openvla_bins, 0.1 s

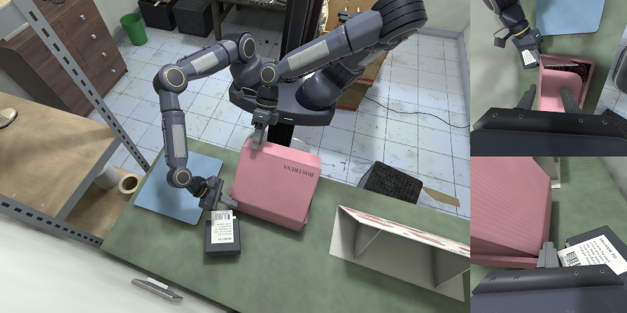R -7 171 878, 78 46 43, -23 84 -49, 0. L 74 -45 811, -17 89 43, 31 -36 88, 50. Base. Camera 933, -5 -52 -85

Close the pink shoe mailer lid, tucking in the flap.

128 128 128 128 128 128 1 129 131 136 128 128 128 116 128 128 128
